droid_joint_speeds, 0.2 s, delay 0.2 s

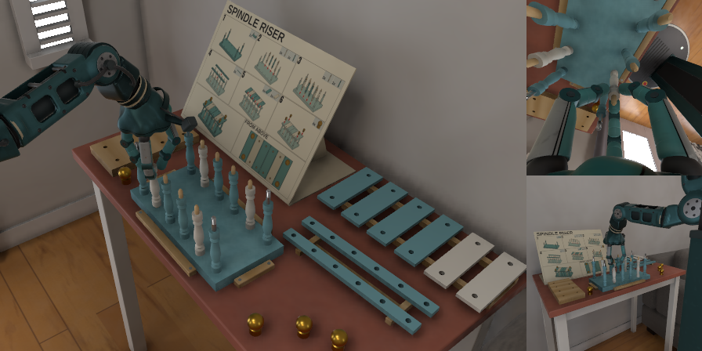R joints -28 -14 113 -15 -61 -156, 340 109 122, 0 1 -100, -99 -11 0, 17, tips 0 -17 152, 14 8 153, -15 8 153. Torso joints 812. Base. Camera 114 -722 763, 38 69 -62, 88 -48 1

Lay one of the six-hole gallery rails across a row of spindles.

[0.23, 0.12, 0.42, 0.09, -0.50, -0.21, 0.71, 0.000, -0.018, 0.000, 0.014, 0.010, 0.000, -0.014, 0.010, 0.000, 0.000, 0.000, 0.000, 0.00]
